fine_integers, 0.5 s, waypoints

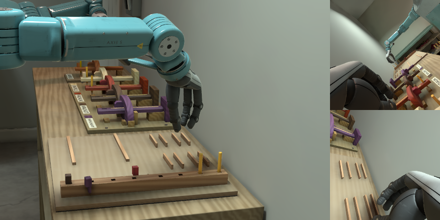R 553 -403 116, 2 3 -100, 80 60 4, 20, tips 15 30 124, 24 64 126, 6 64 126. L 515 385 164, 4 -53 -85, -7 84 -53, 5, tips 16 -37 125, 21 -56 125, 4 -57 125. Base. Camera 232 -1303 424, 29 92 -28, 96 -29 4
55288,-40335,11600,14025,28016,624,1981,1517,2952,12448,2384,6425,12559,616,6442,12571,51543,38506,16362,-1239,29959,-8608,520,1552,-3656,12476,2095,-5625,12498,364,-5728,12532,0,0,0

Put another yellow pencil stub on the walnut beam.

56614,-48268,9766,15604,27019,424,1991,1515,3004,12455,2380,6465,12559,618,6427,12567,51564,38499,16341,-1239,29965,-8605,583,1557,-3644,12477,2094,-5643,12504,362,-5775,12578,3,23,3
